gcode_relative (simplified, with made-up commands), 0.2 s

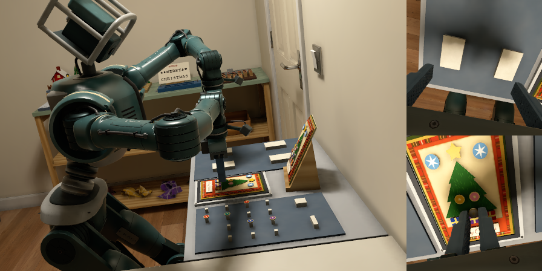R 365 -125 43, -1 2 -100, 0 -100 -2, 13. L 376 116 122, -1 0 -100, 0 -100 0, 110. Base. Camera 388 -1293 535, -5 95 -30, 99 0 -15

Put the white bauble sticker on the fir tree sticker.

T1 G91 G1 X0.4 Y4.7 Z-0.1 A0.0 B0.0 C0.0 S8.8
